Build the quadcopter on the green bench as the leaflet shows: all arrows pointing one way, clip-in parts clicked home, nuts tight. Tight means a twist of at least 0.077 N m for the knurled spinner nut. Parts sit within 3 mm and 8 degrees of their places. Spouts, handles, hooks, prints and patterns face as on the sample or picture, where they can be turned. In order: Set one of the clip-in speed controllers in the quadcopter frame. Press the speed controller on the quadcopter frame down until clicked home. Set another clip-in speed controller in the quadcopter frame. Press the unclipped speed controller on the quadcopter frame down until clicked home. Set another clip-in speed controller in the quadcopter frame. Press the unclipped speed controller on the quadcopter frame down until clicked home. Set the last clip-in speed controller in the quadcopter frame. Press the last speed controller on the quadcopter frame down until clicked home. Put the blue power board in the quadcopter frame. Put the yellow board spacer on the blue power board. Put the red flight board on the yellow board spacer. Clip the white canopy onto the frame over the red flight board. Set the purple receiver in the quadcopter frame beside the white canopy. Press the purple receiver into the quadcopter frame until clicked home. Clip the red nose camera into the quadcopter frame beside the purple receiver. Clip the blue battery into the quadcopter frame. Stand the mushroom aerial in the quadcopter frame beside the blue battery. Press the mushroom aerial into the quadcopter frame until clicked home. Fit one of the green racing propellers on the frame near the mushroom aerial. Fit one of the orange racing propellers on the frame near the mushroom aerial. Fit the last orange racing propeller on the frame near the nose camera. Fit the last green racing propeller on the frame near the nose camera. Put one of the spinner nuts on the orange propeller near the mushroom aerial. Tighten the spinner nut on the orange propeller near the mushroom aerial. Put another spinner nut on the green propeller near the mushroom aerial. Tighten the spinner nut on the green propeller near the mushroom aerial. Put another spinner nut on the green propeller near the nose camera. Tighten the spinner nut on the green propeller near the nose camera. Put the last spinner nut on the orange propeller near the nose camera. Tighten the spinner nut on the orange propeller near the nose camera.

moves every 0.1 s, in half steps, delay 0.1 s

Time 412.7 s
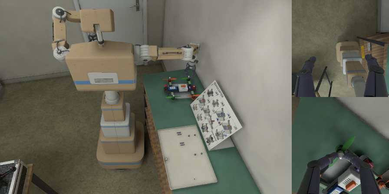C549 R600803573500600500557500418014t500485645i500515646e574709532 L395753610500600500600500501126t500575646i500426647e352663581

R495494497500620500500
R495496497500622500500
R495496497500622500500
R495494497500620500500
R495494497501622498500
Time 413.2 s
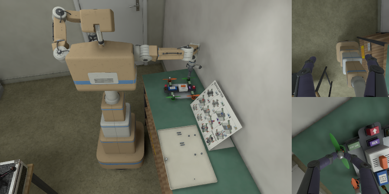C549 R600803573500600500455500411014t500485645i500515646e574709532 L395753610500600500600500501126t500575646i500426647e352663581

R494496499501622498500
R496494500500622500500
R496494500502622501500
R496494500503620499500
R496494500501618498500
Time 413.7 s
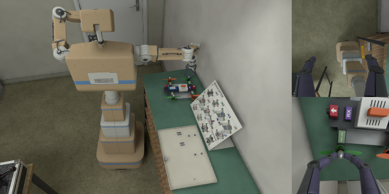C549 R599803573500600500400500499014t500485646i500515646e574710532 L395753610500600500600500501126t500575646i500426647e352663581

R496494500500622500500
R497494501502622501500
R498494499501620498500
R498494499501622498500
R498494499501620498500e500502504
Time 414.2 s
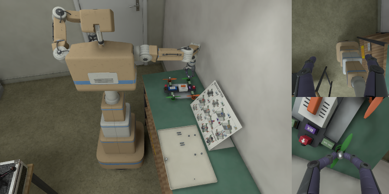C549 R599803573500600499453501589014t500484646i500515646e574711532 L395753610500600500600500501126t500575646i500426647e352663581

R498494499503620499500
R498494499503622499500
R498494499501620498500
R498494499500620500500
R497494498500620500500
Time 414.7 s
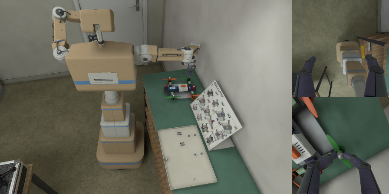C549 R599803573500600499557500583014t500484646i500514646e574712531 L395753610500600500600500501126t500575646i500426647e352663581

R498494496501620498500
R498494496501624498500
R498494496501622498500
R497494498501614498500t500510496i500487495
R497494498501578498500t500503499i500495499
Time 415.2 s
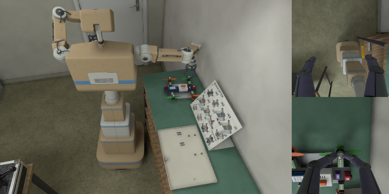C549 R599803573500600500599500489014t500484646i500515646e574714531 L395753610500600500600500501126t500575646i500426647e352663581

R498494496500536500500t500499500i500501500e495518504
R496492495500500500500t500497500i500503499
R496492495500474500500t500496499i500504499
R496492495500436500500t500496500
R496496495500400500500i500503500
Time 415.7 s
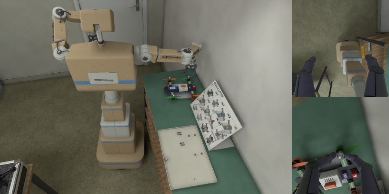C549 R600802574500600500597500478022t500480646i500519646e573716531 L395753610500600500600500501126t500575646i500426647e352663581

R496496495500382500500
R496496495502376501500
R496496495500376500500
R496496495500378500500
R496496495500378500500
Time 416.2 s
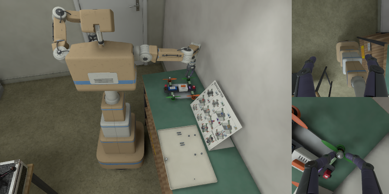C549 R599802574500600500566500575026t500478646i500521646e574713531 L395753610500600500600500501126t500575646i500426647e352663581

R498496496500378500500
R497496494500376500500
R496496495500378500500
R496498495500378500500
R498498496500378500500
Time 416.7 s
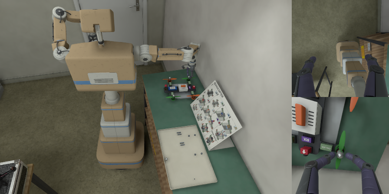C549 R599802574500600500463500593026t500478646i500521646e574711531 L395753610500600500600500501126t500575646i500426647e352663581

R498496496500376500500
R498496496500376500500t500505500i500496500
R496498495500376500500
R496498495500386500500t500505500i500496500
R495496497500426500500t500505500i500496500
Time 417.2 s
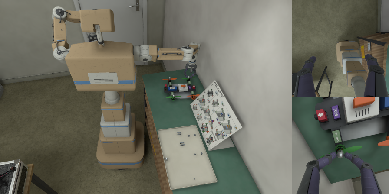C549 R599802573500600500400500509019t500482646i500518646e574710532 L395753610500600500600500501126t500575646i500426647e352663581

R497496498t500501500i500496500
Rt500501499i500499500
Rt500506497i500493497
R497496498501508498500t500512495i500486494
R498496496501546498500t500517493i500478490
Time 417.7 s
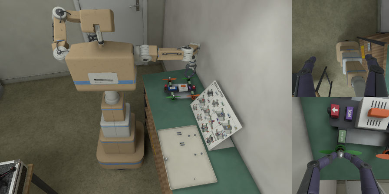C549 R599802573500600500401500487015t500484646i500516646e574710532 L395753610500600500600500501126t500575646i500426647e352663581

R498496496500586500500
R495496497500608500500
R495496497500614500500
R495496497500612500500
R495496497501616498500
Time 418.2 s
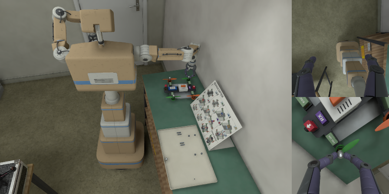C549 R599803573500600499423500563013t500485646i500515646e574711532 L395753610500600500600500501126t500575646i500426647e352663581

R495496497501614498500
R495496497502610501500
R497496498502590501500
R497496498500566500500
R496496500501552498500
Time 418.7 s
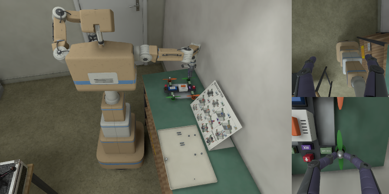C549 R599803573500600500503500600013t500485646i500515646e574712531 L395753610500600500600500501126t500575646i500426647e352663581

R496496500501550498500
R497494498503552499500
R497496498502552501500
R496496500500550500500
R496494500500550500500
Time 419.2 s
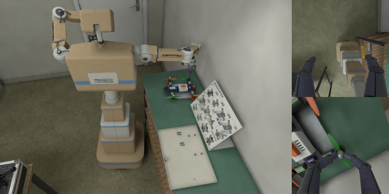C549 R599803573500600500548501588013t500485646i500515646e574713531 L395753610500600500600500501126t500575646i500426647e352663581

R497494498503550499500
R497496498503550499500
R496494500500550500500
R496494500500548500500
R496496500501538498500e501498503
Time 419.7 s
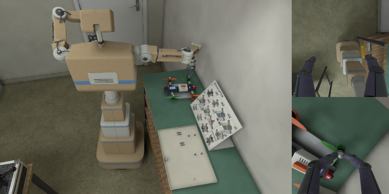C549 R599803573500600499581501558013t500485646i500515646e574714531 L395753610500600500600500501126t500575646i500426647e352663581

R497494498501524498500
R496496495500488500500e500506504
hold
hold
hold
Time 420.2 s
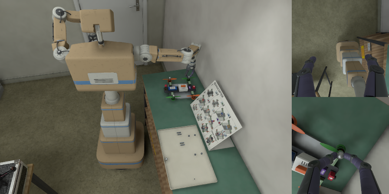C549 R599803573500600499584501554013t500485646i500515646e574714531 L395753610500600500600500501126t500575646i500426647e352663581

hold
R498496496500510500500
R498496496500516500500
R498496496500514500500
hold
hold
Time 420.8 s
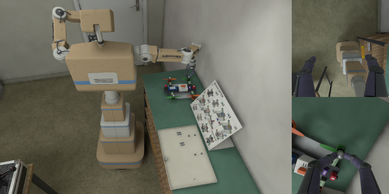C549 R599803573499600499588501548013t500485646i500515646e573715532 L395753610500600500600500501126t500575646i500426647e352663581

R498496496501500498500t500512495i500484493
R498494496503500499500t500504498i500494498
Rt500499500i500501500
R496494495t500497500i500503500
R496482495t500496500i500505500
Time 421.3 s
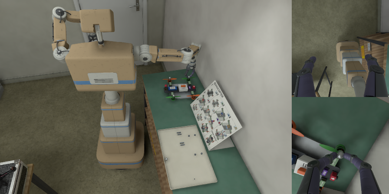C549 R599803573500600500588500548016t500483646i500515646e574714531 L395753610500600500600500501126t500575646i500426647e352663581

R496470495t500494500i500507500
R495458492501500498500i500505500e507452492
R494452487t500498500
R486460469
R474476450
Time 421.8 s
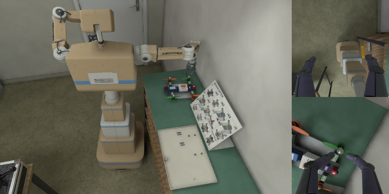C549 R599795573501600500588499548029t500477646i500522646e575704529 L395753610500600500600500501126t500575646i500426647e352663581

R463490429i500500501
R456496416
R455500411
R459500413
R462500422
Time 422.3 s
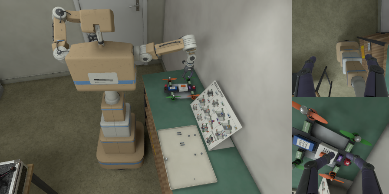C549 R591793556501600501588499548029t500477646i500523647e573681522 L395753610500600500600500501126t500575646i500426647e352663581

R468498432
R472498444
R479496457
R484496468
R490498478
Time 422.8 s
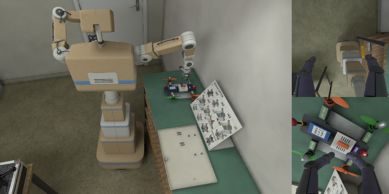C549 R583793540500600501588499548029t500477646i500523647e570673515 L395753610500600500600500501126t500575646i500426647e352663581

R494498487
hold
hold
hold
B499501497
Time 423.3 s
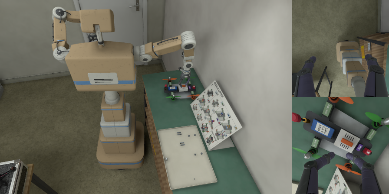C549 R582793537500600500588500548029t500477646i500523647e569672514 L395753610500600500600500501126t500575646i500426647e352663581

B498502487
B496504472
B493507457
B491510445
B489512435
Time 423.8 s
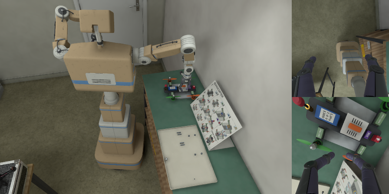C549 R581793521500600500592500539029t500477646i500523647e567672503 L402753611500600500600500492126t500575646i500426647e355663585

B488512428
B488513424
B488513423
B488513427
B489511434
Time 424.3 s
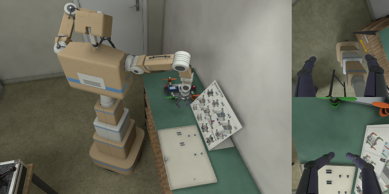C549 R570793476500600500599500514029t500477646i500523647e553672463 L421753610500600500594500466126t500575646i500426647e369663597

B491510445
B493508455
B495505470
B498502486
hold
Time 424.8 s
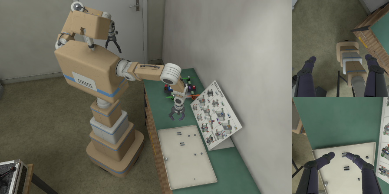C549 R558793450501600500600500498029t500477646i500523647e536672438 L432753607500600500587500451126t500575646i500426647e380663603

hold
hold
hold
R493500489500496500500
R489506475500488500500
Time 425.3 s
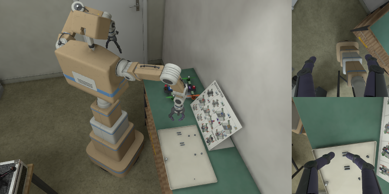C549 R558793450500600500600500498029t500477646i500523647e536672437 L433753607500600500587500451126t500575646i500426647e381663603

R486514461500474500500
R483518450500460500500
R476522435500446500500
R472524425500440500500
R471526415500436500500
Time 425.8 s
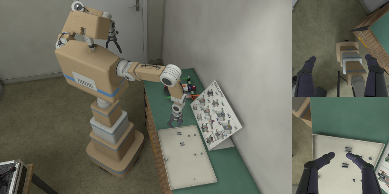C549 R554799437500600500595500531029t500477646i500523647e536674436 L433753607500600500587500451126t500575646i500426647e381663603

R470524413500434500500
R468522412500434500500
R468518412499436497500
R468512409499434497500
R468508412500434500500
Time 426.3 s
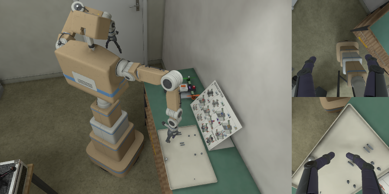C549 R546805415500600500562500578029t500477646i500523647e538681435 L433753607500600500587500451126t500575646i500426647e381663603

R471506415500436500500e514562499
R473506417498436499500e519584507
R475502427498436499500e519596511
R480500439500438500500
R481506454501450498500
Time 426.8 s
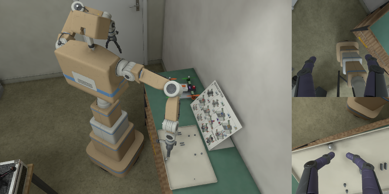C549 R540807393499600499508501600029t500477646i500523647e542699436 L433753607500600500587500451126t500575646i500426647e381663603

R486512469501464498500
R490512478501478498500
R494510487501490498500
R496504495
hold
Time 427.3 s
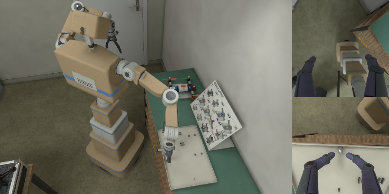C549 R537810387499600501484499599029t500477646i500523647e539715433 L433753607500600500587500451126t500575646i500426647e381663603

hold
R500508500e499498497
R500518500e497502498
R497524501e494510494
R497524501e492512498
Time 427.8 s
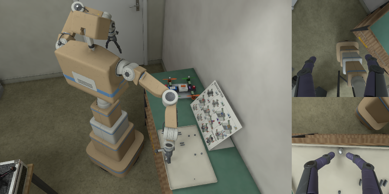C549 R538813387500600500484500599029t500477646i500523647e538715433 L433753607500600500587500451126t500575646i500426647e381663603

R498522499e492510498
R497514501t500505500i500494500
hold
R497500501t500505500i500494500
R498498499t500505500i500494500
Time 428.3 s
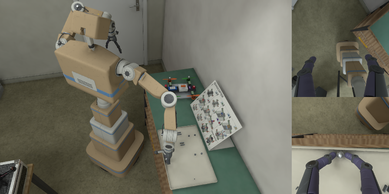C549 R538817387500600500484500599020t500481646i500518647e537718432 L433753607500600500587500451126t500575646i500426647e381663603

Rt500505500i500494500
Rt500503499i500494498
Rt500505497i500490495
R498496499t500508496i500486493
R498484499
